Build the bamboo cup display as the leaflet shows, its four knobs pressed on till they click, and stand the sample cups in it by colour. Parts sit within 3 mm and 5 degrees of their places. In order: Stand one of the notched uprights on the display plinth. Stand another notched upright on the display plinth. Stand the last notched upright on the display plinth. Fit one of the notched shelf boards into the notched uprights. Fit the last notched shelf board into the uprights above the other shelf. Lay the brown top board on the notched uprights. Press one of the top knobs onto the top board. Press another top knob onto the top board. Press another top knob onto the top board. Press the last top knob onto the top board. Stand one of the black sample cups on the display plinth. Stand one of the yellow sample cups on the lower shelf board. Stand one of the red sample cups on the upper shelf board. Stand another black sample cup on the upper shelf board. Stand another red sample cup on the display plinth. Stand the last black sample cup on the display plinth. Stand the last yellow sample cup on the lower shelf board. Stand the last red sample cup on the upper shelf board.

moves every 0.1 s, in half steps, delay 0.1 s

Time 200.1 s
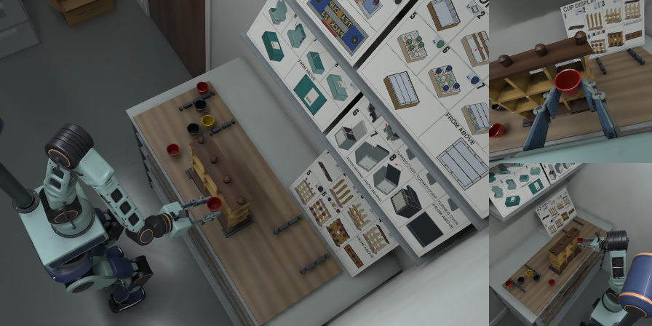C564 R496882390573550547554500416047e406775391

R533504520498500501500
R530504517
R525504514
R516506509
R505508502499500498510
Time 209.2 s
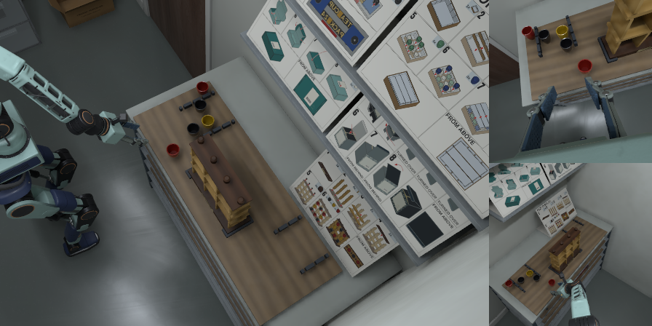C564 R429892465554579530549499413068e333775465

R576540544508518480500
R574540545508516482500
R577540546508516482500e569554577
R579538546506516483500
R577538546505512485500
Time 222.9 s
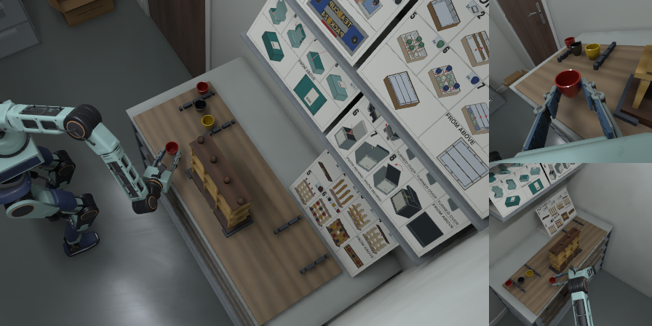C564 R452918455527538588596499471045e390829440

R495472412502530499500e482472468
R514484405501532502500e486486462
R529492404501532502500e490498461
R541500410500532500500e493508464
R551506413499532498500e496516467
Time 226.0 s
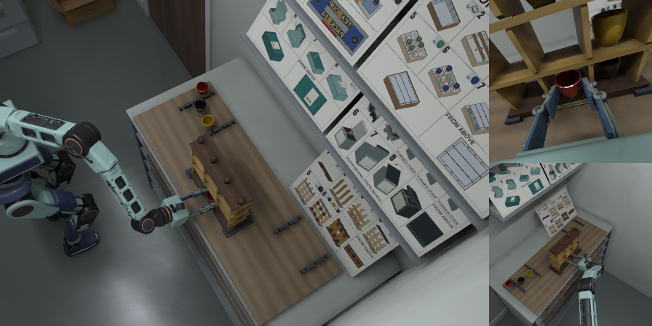C564 R491923413578538549554499416050e390839428

R472498483
R475500484
R483502489
R494504496
R501502502
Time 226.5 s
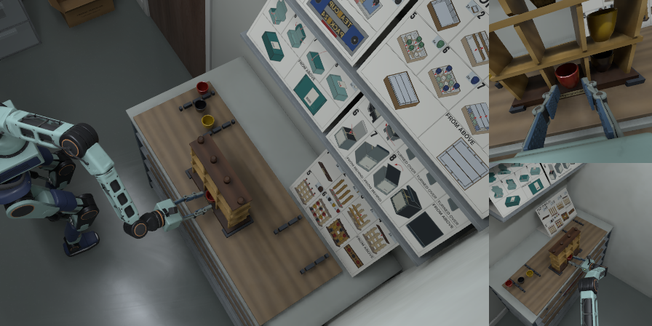C564 R485923409578538549553499415050e389837426

hold
R500500500500500500480
hold
hold
hold
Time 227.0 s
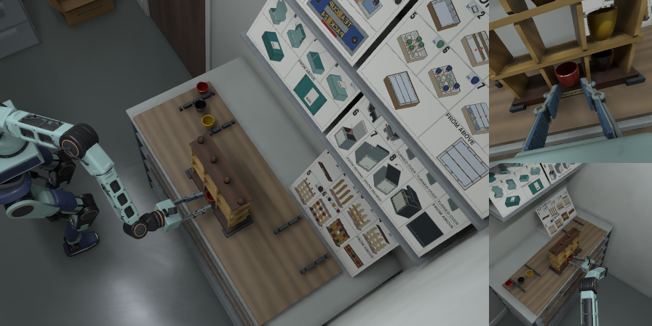C564 R485923409578538549553499415035e389838426

R501500502
R509500507
R519500512
R523500515
R521500516
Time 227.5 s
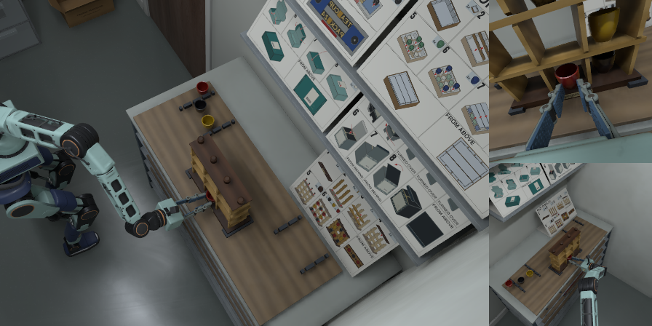C564 R488923411578538549554499416030e390838427

R522500513
R521500511
R512500508
R503500503
hold
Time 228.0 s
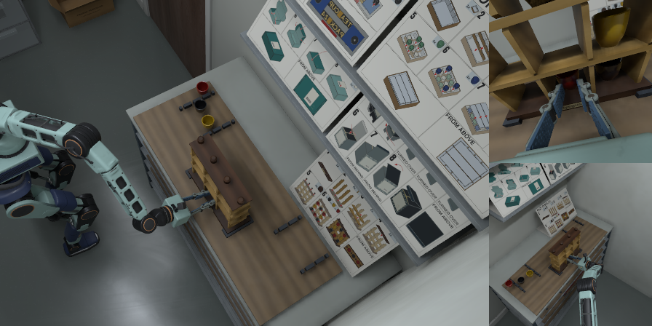C564 R493923414578538549554499416030e391840428

hold
R478498487
R455496472500500500538e493482492
R439486467e491474493
R431480481
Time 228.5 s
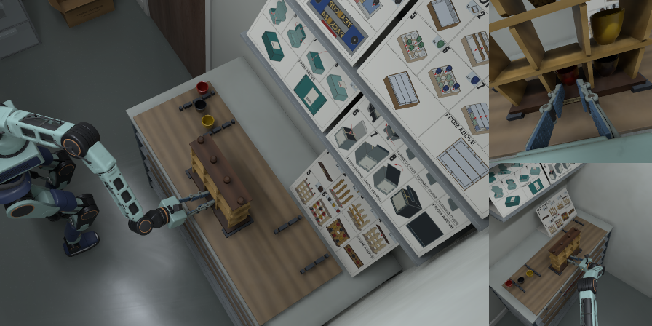C564 R486923410578538549553499415035e389836427

R419474504499500503500
R414474532498500505500
R420476560498500505500
R427478574498498507500e477428553
R438480585496496508500e477436560
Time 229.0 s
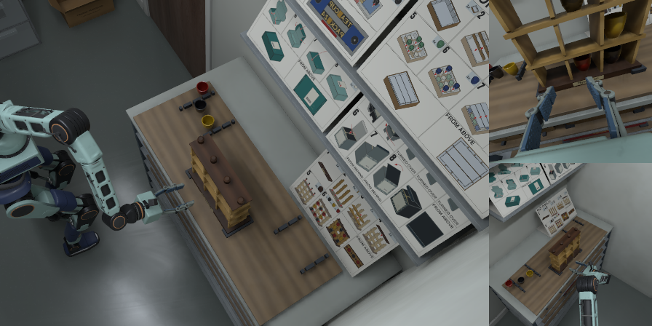C564 R464916417578541547552499414068e383817435

R447480592496496506500e475440558
R457482597498498505500e472444557
R465486600498498505500e470450558
R475488605498498505500e468456559
R483490604498498505500e468462557
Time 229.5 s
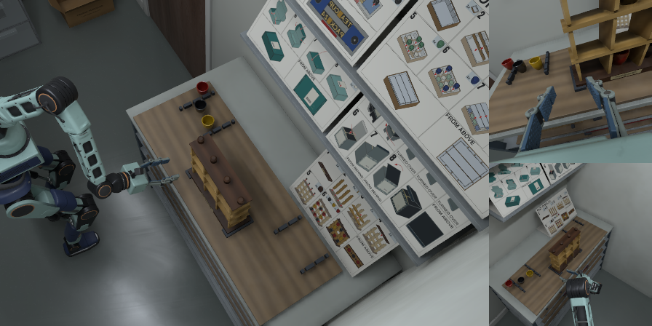C564 R452911443576547546552499415068e375802452

R489492604498498505500e470468556
R496494606500498504500e473474555
R507496606
R515498603499500503500
R523498602
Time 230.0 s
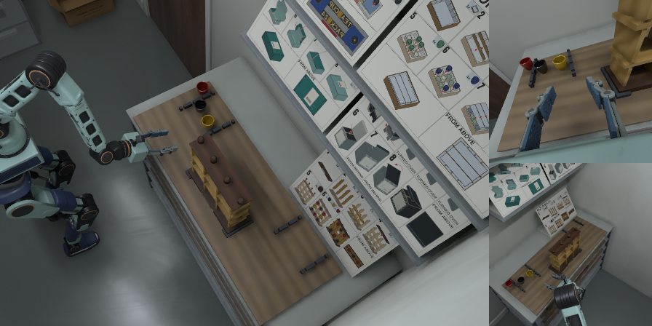C564 R451909472573550546553499415068e369795467

R529500602
R538506597
R547508593
R552508589
R556510582
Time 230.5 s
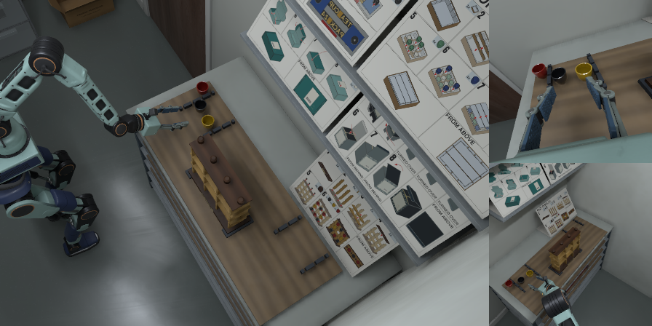C564 R462911499573551546553499415068e369799479

R550510567
R542508551
R524504525
hold
hold
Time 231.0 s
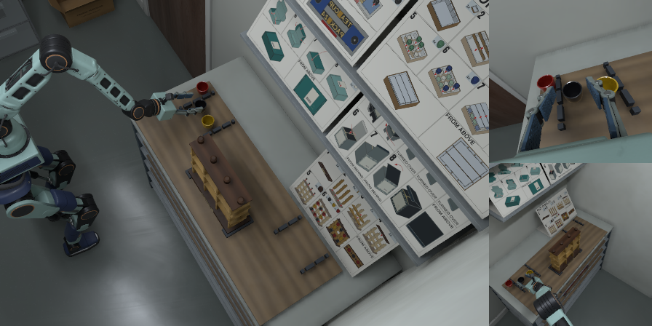C564 R472913513573551545553499415068e371804484

hold
R503512501
R506526504500498500500
R507530506
R506524504
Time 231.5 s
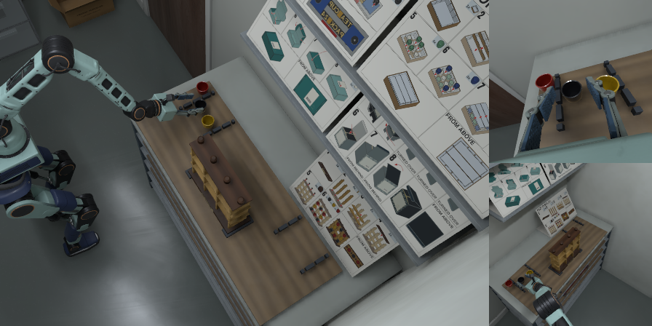C564 R473916513573551546554499416068e374808485

R506522504
R508524504501500502500
R510524505
R508522504
R503514503
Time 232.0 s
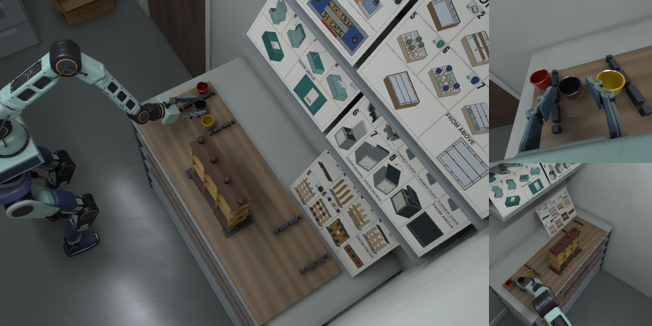C564 R475923515572551546554500416068e377813486

hold
hold
R500500500500500500469
hold
hold
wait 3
